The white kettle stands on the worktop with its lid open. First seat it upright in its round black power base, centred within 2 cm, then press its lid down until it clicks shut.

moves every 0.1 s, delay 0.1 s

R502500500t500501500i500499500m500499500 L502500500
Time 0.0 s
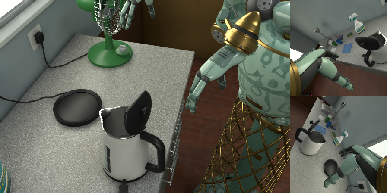C544 R495608440500600500422500437081t513490603i518589604m503590605e559570432 L533608361500600500578500563081t513510603i518411604m503411605e602577354

R502503502501498500500t500509501i500491501m500491500
R502508505502496500500t500505501i500497501m500498500
R503516510504493500500t500518503i500489502m500492500
R503524514506489499500t500504500i500495500e488500505
R503530516507485499500i500497500m500495500e482502502
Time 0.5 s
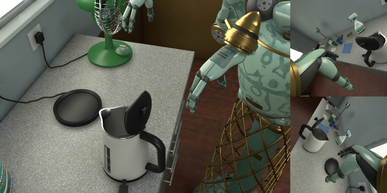C544 R496614444500600504428503431067t513501606i518580606m503583605e558569433 L533608361500600500578500563081t513510603i518411604m503411605e602577354

R503534517508484500500m500499500e481503503
R502536515508484501500t500511500i500494500m500494500e483502506
R503537512508483501500t500499500i500499499m500499500e483503505
R503537508508483502500t500498500e481507499
R503537505508484502500e481508497
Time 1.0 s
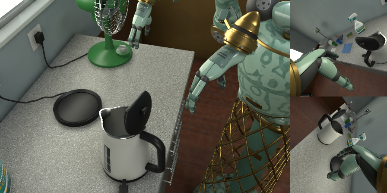C544 R496634452496598518452514413060t513504605i518576606m503577605e549570436 L532608361500600500578500563081t513510603i518411604m503411605e602576354

R502537500508484503500i500502500e484507500
R502537495507483504500e485506501
R502536490506483505500e486507500
R502535486506483505500e487507499
R503533481506483506500e488506501
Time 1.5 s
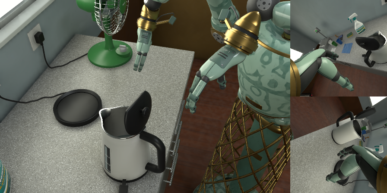C544 R496654450482594528480524405066t513501605i518579605m503579605e541573436 L533608361500600500578500563081t513510603i518411604m503411605e602577354

R504531476505483506500e489505501
R505527474504485506500
R505522477502487505500e489501524
R506519478502488503500e483501566
R506517473501486505500e475516584
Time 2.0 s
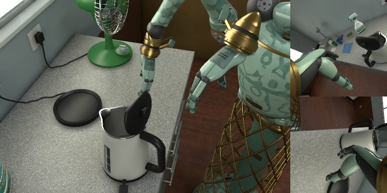C544 R497670438466590528504531405066t513501605i518579605m503579605e536575441 L533608360500600500578500563081t513510603i518411604m503411605e602577354

R505515468500484508500e469535566
R507515466499484509500e469542537
R508514465497485510500e472538514
R510513466496486511500e477533501
R512511469495486512500e481529496
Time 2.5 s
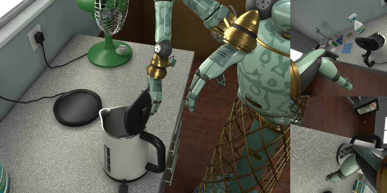C544 R499678420446583514526532409066t513501605i518579605m503579605e521591470 L532608361500600500578500563081t513510603i518411604m503411605e602577353

R514509473493487512500e484526493
R514508476492488512500e486525490
R514507478492489513500
R514505479491490514500
R513503478490491514500
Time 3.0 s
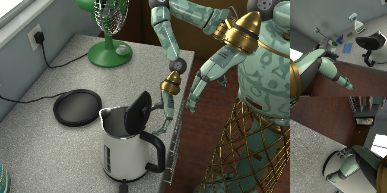C544 R505682405427568490539529412066t513501605i518579605m503579605e512605466 L533608361500600500578500563081t513510603i518411604m503411605e602577354

R513502478490492514500
R514501478490493514500
R514500479490495514500
R514498480490496515500e497527475
R514497481489497515500
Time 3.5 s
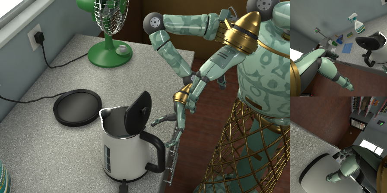C544 R511682392414542470542523412066t513501605i518579605m503579605e508619454 L533608360500600500578500563081t513510603i518411604m503411605e602577354

R513496482489498515500
R513494481489499515500
R512493481489501515500
R511493481489502515500
R509492480490503515500
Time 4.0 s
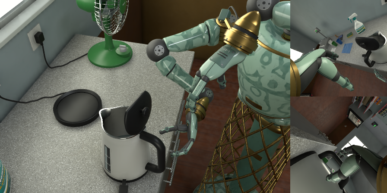C544 R517677381407509464537515409066t513501605i518579605m503579605e510633439 L533608361500600500578500563081t513510603i518411604m503411605e602577354

R507490481490504515500e513517479
R504489482490505515500e513517484
R502489482490506514500e513515485
R500490483491506513500
R498490485492506513500
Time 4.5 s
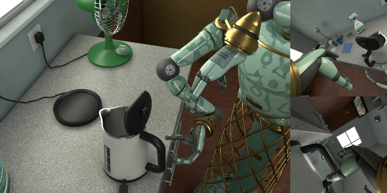C544 R519670370406474476524505403066t513501605i518579605m503579605e519644425 L533608361500600500578500563081t513510603i518411604m503411605e602576354

R498491488494505510500
R500493492496503507500
R500496497498501504500
R501499500
R501500501500500500500
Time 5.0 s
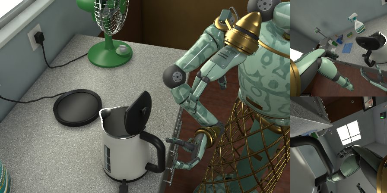C544 R518667366409462483518500402066t513501605i518579605m503579605e523646421 L533608360500600500578500563081t513510603i518411604m503411605e602576354

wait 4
R501500501
hold
hold
R495500501t500505500i500494500m500494500
R488499499t500511500i500488500m500488500
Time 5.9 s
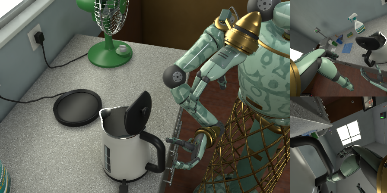C544 R518667366409462483518500402065t513501605i518579605m503578605e523646421 L533608360500600500578500563081t513510603i518411604m503411605e602576354

R481499498i500488500m500488500
R477499498t500510500i500488500m500488500
R477499498t500509500i500493500m500495500
R479499497t500509500i500495500m500495500
R483499498t500503500i500496500m500496500
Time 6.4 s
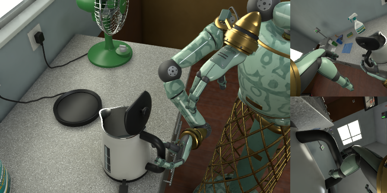C544 R506667365409462483518500402035t513515605i518562605m504563605e519643424 L533608360500600500578500563081t513510603i518411604m503411605e602576354

R488499499t500503500m500496500
R491500499t500507498i500494499m500497499
R492500499t500501500i500499500m500499500e499502503
Rt500501500
Rt500498500
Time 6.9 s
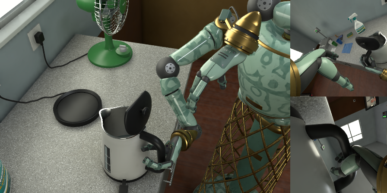C544 R500667363409462483518500402025t513521604i518557605m504559605e518641426 L533608361500600500578500563081t513510603i518411604m503411605e602576354

hold
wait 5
R501499500t512510501i500492501m500491501
Rt513520496i500484495m500485493
Rt512530487i500484495m500485493
R502499501t508530484i499484494m501485492
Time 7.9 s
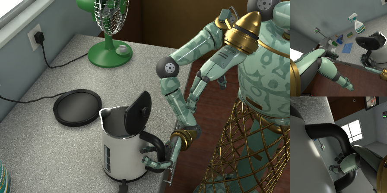C544 R500667363409462483518500402011t521527605i518551605m503551605e518641426 L533608361500600500578500563081t513510603i518411604m503411605e602576354

Rt505526480i499486492m501487491
Rt502522480i499487492m500488490
Rt500517483m500489489
Rt496514484i499495494m500490488
Rt496511489i499496495m500491488
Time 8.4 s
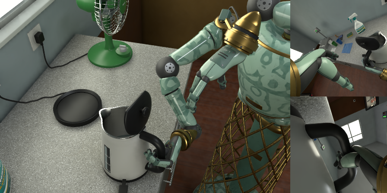C544 R500666364409462483518500402000t530563581i517532595m504531589e518641426 L533608361500600500578500563081t513510603i518411604m503411605e602576354

Ri499496495m500494490
Ri499495494m500498492
Ri499495493m500500494
Rt494510481i499495493m501500494
Rt495510487i499495493m501501494
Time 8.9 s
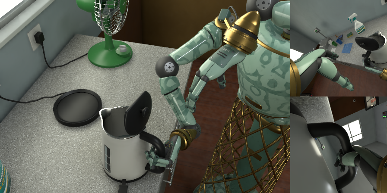C544 R499666364409462483518500402000t529568577i517531590m504522574e518641426 L532608361500600500578500563081t513510603i518411604m503411605e602576354

Rt496508490i499495492m501501494
Rt496505492i499495492m500501494
Rt497503495i499495492m500501495
Rt497501497i499495492m499502495
hold
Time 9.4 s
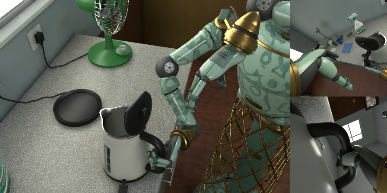C544 R499666364409462483518500402000t529568575i517529583m505524565e518641426 L532608361500600500578500563081t513510603i518411604m503411605e602576354

Rt500502496i499497492m500503496
Rt499502495
Ri499498493m500503496
Rt497502495i499499493m500503496
hold
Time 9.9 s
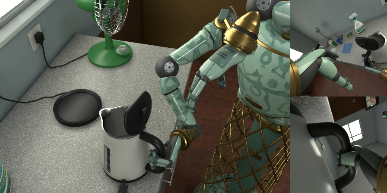C544 R499666364409463483518500402000t530567573i516526575m505528561e517641426 L532608361500600500578500563081t513510603i518411604m503411605e602576354

Rt497503495i500500494m500503496
R503500499500500501500
R503498499500500503500
R503496499500500504500
R503494499500500505500
R502492499500500505500t501503497i499500494
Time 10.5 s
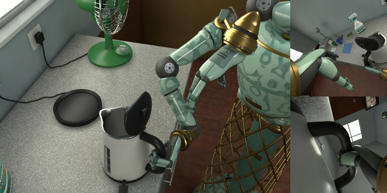C544 R500666363410460483519500402000t529568572i517527570m505529560e518641426 L532608360500600500578500563081t513510603i518411604m503411605e602576354

R502490500500500505500t499504494
R503487501500500505500i500500494
R502480501500500505500t496503495i500501494
R502475501501500505500t497501496
R502475500502500505500t498501497i500501495
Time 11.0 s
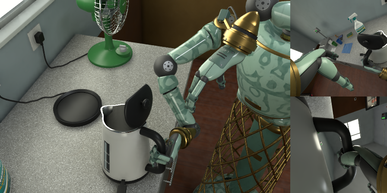C544 R500660363412455483519500402000t529569571i517529565m506526560e517639426 L532608361500600500578500563081t513510603i518411604m503411605e603576354

R500476499502500505500t501501500i500501494
R501484500t502501501
Rt502501501
Rt502501500
R501497500t501501500i500500493
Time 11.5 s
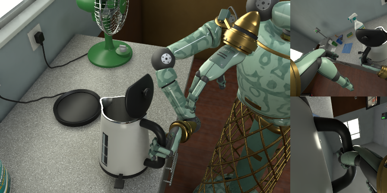C544 R500653363414452484519500402000t532569572i517530563m507526559e515633426 L532608361500600500578500563081t513510603i518411604m503411605e603576354

R500497500i500500492
R497497504503501502500t497500498
R492496509504502502500t499500499e495497509
R484496516505503502500i500500495e492496516
R477496521506504501500t501500501
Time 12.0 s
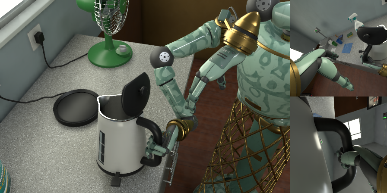C544 R496653365413453485517501401000t532569571i516529561m507526559e514633428 L532608360500600500578500563081t513510603i518411604m503411605e603576354

R470498526508505501500
R466498530509506501500
R464498533509506501500
R465498533508506501500
R466497534506507502500e497496525
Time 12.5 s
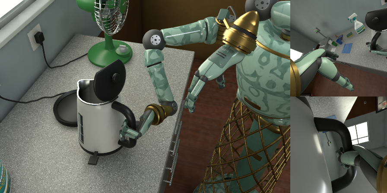C544 R477654382411456489507511401000t533569572i516530561m507526560e509626442 L532608361500600500578500563081t513510603i518411604m503411605e603576354

R467496535504507502500
R468496536503507502500
R468496537503507502500
R469496536503506502500
R470496535503506502500
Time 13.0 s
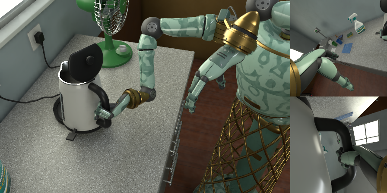C544 R457654402410457499495512401000t533569572i516530561m507526560e508624456 L532608361500600500578500563081t513510603i518411604m503411605e603576353

R474496531503505501500e501503510
R479495525503505501500e501504508
R486495517
R492495511504502502500
R498495506
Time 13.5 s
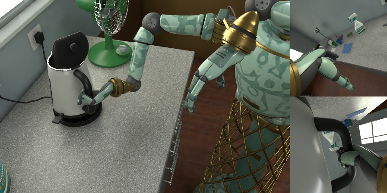C544 R444654416410457506488512402000t533569572i516530561m507526560e509624464 L532608361500600500578500563081t513510603i518411604m503411605e604576353

R501496501
hold
hold
hold
R503496501504500501500
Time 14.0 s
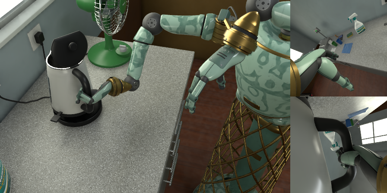C544 R443654417410457507487513402000t533569572i516530561m507526560e509624464 L532608361500600500578500563081t513510603i518411604m503411605e604576353

R504499501505500501500
R506503501506500500500
R507506502
R506507502505500500500
R504507500
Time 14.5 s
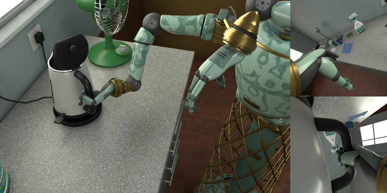C544 R445657418409458505487516402000t533569572i516530561m507526560e509624464 L532608361500600500578500563081t513510603i518411604m503411605e604576353

R502506500
R502503501502500501500
R501500502502500500500
R501498501
R502497501
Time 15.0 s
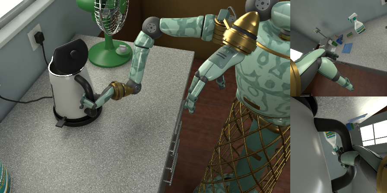C544 R444661418409460506487516402000t533569572i516530561m507526560e509627462 L532608361500600500578500563081t513510603i518411604m503411605e604576353

hold
R503497500502500501500
R502497500
hold
hold
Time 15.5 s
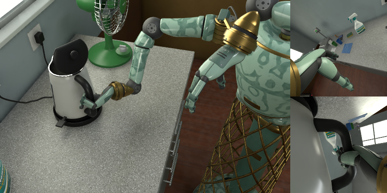C544 R444661418409460506487515402000t533569572i516530561m507526560e509627462 L532608361500600500578500563081t513510603i518411604m503411605e603576353

R504499500500500500500t501501499i500500497m499502498
Rt500500499i500499500m500500499
Rt500499500i500501501m500501500
Rt500497502i500502502m500502501
Rt501497502m499503501
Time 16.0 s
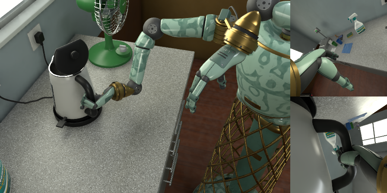C544 R445662418408460506487514402000t534568572i516530563m507526561e509627462 L533608361500600500578500563081t513510603i518411604m503411605e603576353

Rt502484515i501505515m498509515
Rt496465526i502525537m496528534
Rt489461526i502542539m497545539
Rt487463519i500539524m499551527
Rt488470509i500520506m500525510
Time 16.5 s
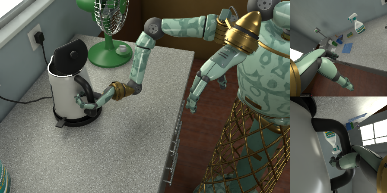C544 R445661418409460506487515402012t529535599i518560604m503558600e509627462 L533608361500600500578500563081t513510603i518411604m503411605e603576353

Rt490478504m500506502
Rt490486501i500501500
Rt492491500
Rt494492499
R505498501t496492499i500501500
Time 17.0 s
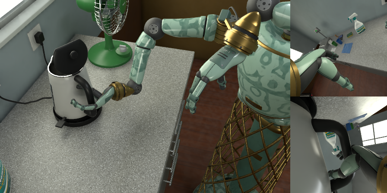C544 R445661418408460506487515402050t514510605i518572606m503573605e509628462 L533608360500600500578500563081t513510603i518411604m503411605e602577354

R510498501
R517499500t499494499
R525499498t500497500
R529497497t502501500
R529494497t502503501
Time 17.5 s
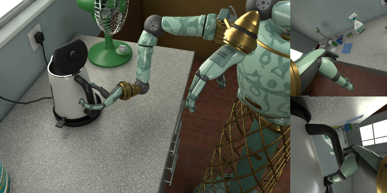C544 R453661418408461506487515402058t511502604i518572606m503573605e509626464 L532608361500600500578500563081t513510603i518411604m503411605e602577354

R525493497
R518493498t501502500
R511495500
hold
R502498500
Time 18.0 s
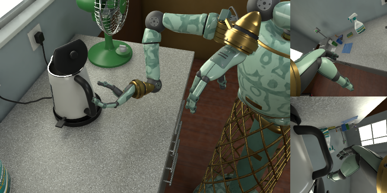C544 R462658417408460506487515402054t513506604i518572606m503573605e510624467 L533608361500600500578500563081t513510603i518411604m503411605e602577354

hold
hold
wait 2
R502500499
hold
hold
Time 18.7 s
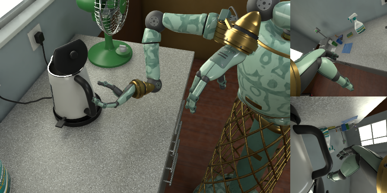C544 R462658417408460506487515402054t513506604i518572606m503573605e510624466 L533608361500600500578500563081t513510603i518411604m503411605e602577354

hold
R502497499498501498500t500506500i500496500m500495500
R503494499495502496500e501500503
R503490499492503494500i500496500m500495500
R502487498490503493500t500505500i500495500m500495500
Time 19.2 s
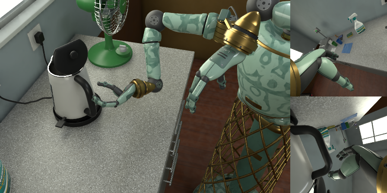C544 R462657417407465510486511402046t513510604i518569606m503569605e510624467 L532608361500600500578500563081t513510603i518411604m503411605e602577354

R501485497488504491500t500504500i500495500m500495500
R501485497486505490500t500504500i500495500m500495500
R502484497486505490500t500504500i500494500m500495500
R502484498486505490500t500504500i500494500m500495500
R502484498486505490500t500504500i500494500m500495500
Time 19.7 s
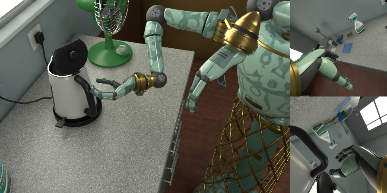C544 R462650416404487524477490403033t513516604i518562606m503561605e510620469 L533608361500600500578500563081t513510603i518411604m503411605e602577354

R501484498486504490500t500504500i500494500m500495500
R501484498486504490500t500504500i500494500m500495500
R501484498486505490500t500504500i500494500m500495500
R500483498487505490500t500504500i500494500m500495500
R500483498487505490500t500504500i500494500m500495500
